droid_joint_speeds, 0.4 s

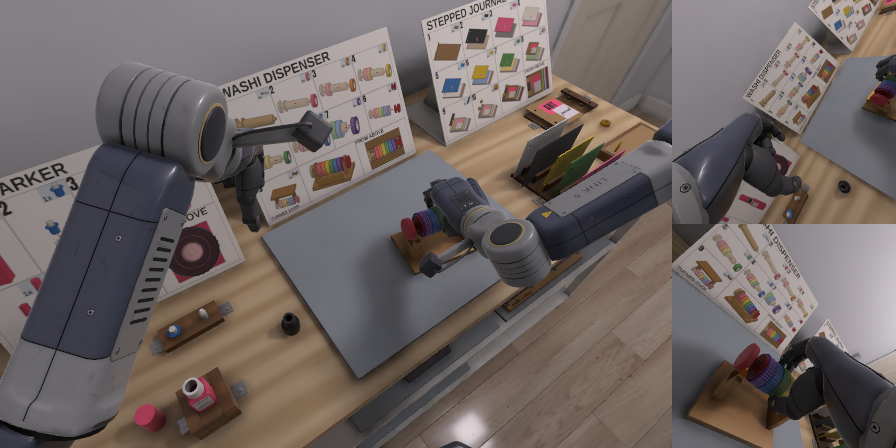R joints 16 95 -116 107 26 -85 104, 530 -64 949, 41 -21 -89, 91 5 41, 39, tips 16 15 124, 24 70 125, 6 69 125, -10 43 56, -22 41 51. L joints 61 95 -60 97 85 -84 20, 510 253 1135, 0 0 -100, -96 28 0, 40, tips 15 -9 125, 15 -84 126, 6 -43 74, -10 -40 66, -22 -39 59. Torso joints 568. Base. Camera 148 257 1507, 60 -18 -78, -33 -94 -3

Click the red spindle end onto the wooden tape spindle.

[0.00, -0.07, -0.06, -0.02, -0.08, 0.00, 0.04, 0.75, 0.000, 0.000, 0.000, 0.000, 0.000, 0.000, 0.000, 0.000, 0.000, 0.000, 0.000, 0.000, 0.000, 0.000, 0.000, -0.01, 0.00, 0.00, -0.01, 0.00, 0.00, 0.00, 0.58, 0.000, 0.000, 0.000, 0.000, 0.000, 0.000, 0.000, 0.000, 0.000, 0.000, 0.000, 0.000, 0.000, 0.000, 0.000, 0.000, 0.000, 0.000, 0.000]
